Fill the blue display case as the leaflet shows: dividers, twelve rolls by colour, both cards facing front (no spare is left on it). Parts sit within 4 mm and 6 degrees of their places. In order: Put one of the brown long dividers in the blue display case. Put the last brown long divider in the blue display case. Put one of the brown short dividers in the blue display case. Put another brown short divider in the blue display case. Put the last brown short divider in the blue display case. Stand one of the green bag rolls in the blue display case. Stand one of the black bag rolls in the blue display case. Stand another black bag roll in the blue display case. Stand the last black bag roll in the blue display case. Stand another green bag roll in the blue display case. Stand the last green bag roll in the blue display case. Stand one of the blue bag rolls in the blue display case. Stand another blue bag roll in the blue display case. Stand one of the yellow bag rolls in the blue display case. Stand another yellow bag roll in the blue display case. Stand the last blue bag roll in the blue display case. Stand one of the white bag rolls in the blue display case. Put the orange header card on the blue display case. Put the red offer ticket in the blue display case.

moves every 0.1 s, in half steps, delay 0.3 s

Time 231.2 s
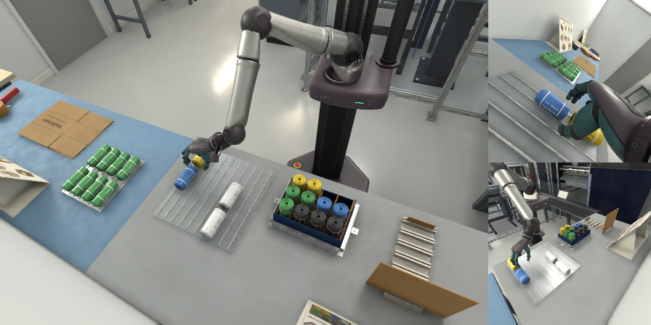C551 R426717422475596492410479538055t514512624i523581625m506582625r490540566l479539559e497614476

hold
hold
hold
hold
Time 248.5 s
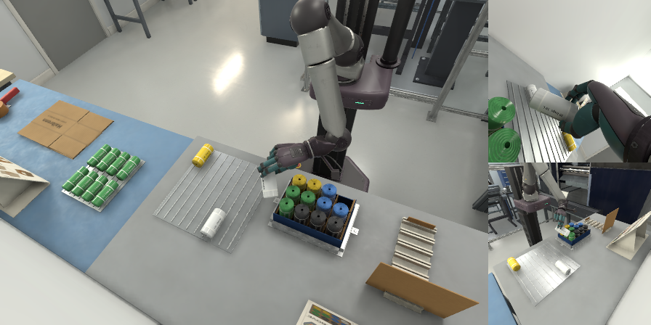C551 R506690387428569508437441449041t515519624i524575625m507575625r490543556l478541551e537593436

R636482478555438542500e572494473
R636488480555440544500e570494477
R634500481553440543500
R632508481551440541500
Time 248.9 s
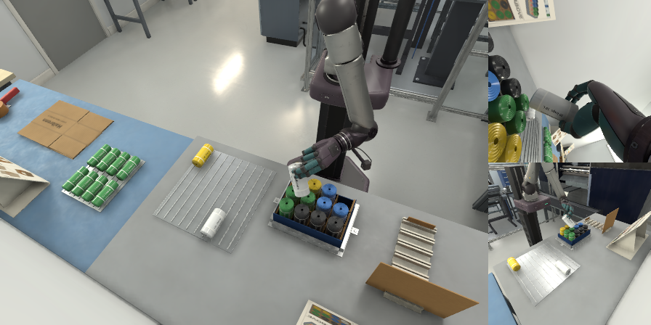C551 R529684382412548497477452415041t516519624i524575625m507575625r490543556l478541551e551590430

R619516484547446539500
R603518485542452534500
R576518490533464527500
R551514495524474517500
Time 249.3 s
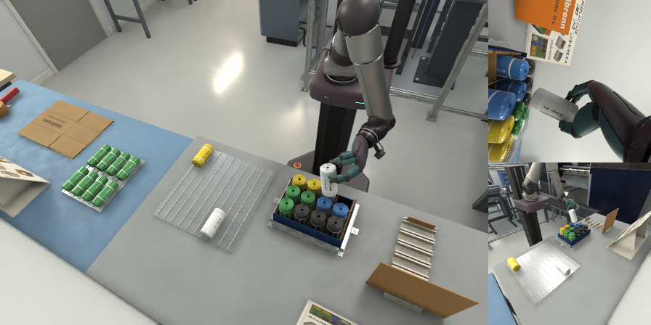C551 R552684377407528477518480404041t516519624i524575625m507575625r490543556l478541551e563590427

R526508499513486510500
hold
hold
hold
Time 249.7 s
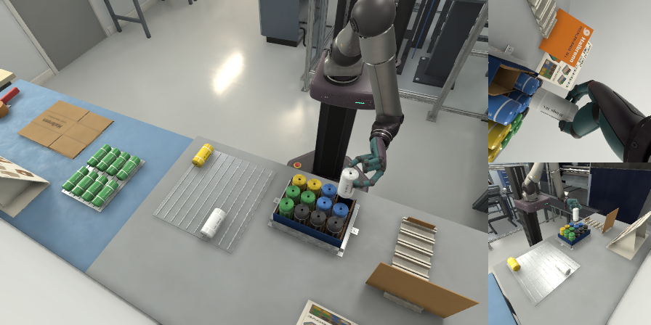C551 R563687375409521464536499407041t516519624i524575625m507575625r490543556l478541551e569590426

hold
hold
R497500504
hold
R496500503
R497498504
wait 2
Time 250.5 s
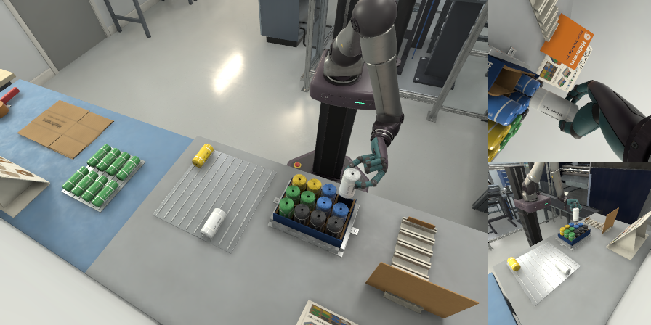C551 R563687375409521464537500407041t516519624i524575625m507575625r490543556l478541551e569590425

R502522502503500496500e492518485
R502546502505500493500e490536468
R502568502e494558451
R500574502e503568446
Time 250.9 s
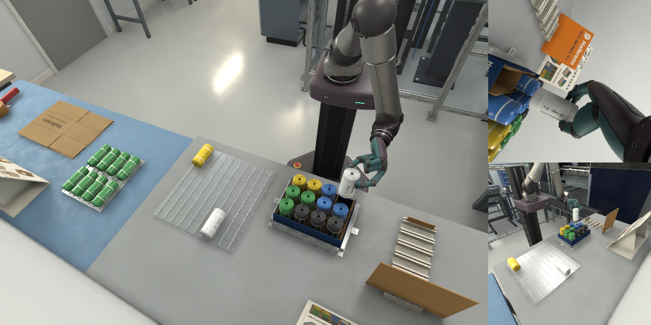C551 R563688375409521464537500407041t516519624i524575625m507575625r490543556l478541551e569591425

R500574502e507574446
R500570502
R500572502
R499574504500498500500
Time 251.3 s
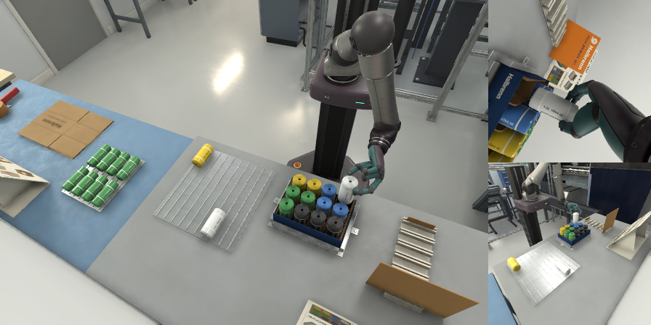C551 R563700375410525464537501407041t516519624i524575625m507575625r490543556l478541551e568601416

R499564504
R499548504
R499526504
hold
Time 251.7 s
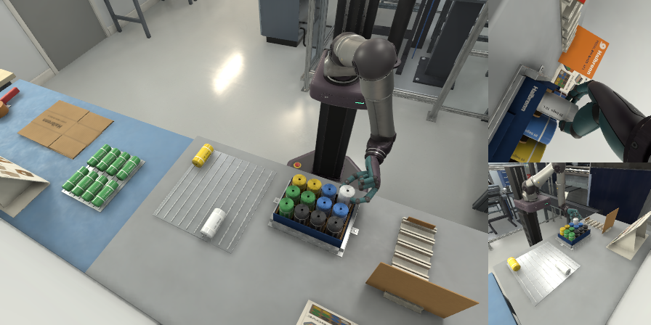C551 R563713375410524464537501407041t516519624i524575625m507575625r490543556l478541551e570614409

hold
hold
Rt502525493i498487497m499488496
Rt500509498i499496499m500496499
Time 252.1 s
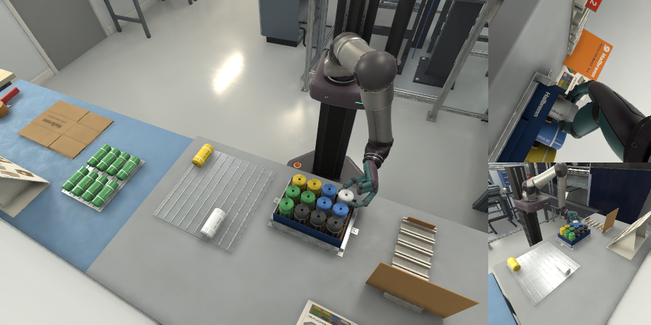C551 R563716375410524464538501407041t516519624i524575625m507575625r490543556l478541551e571617407

Rt500499500i500501500m500501500
Rt500497500i501503500m500503500
Rt500495500i500505500m500505500
Rt499494500i500506500m500506500r500498504l500500503
Rt499496500i500503500m500503500l500499503
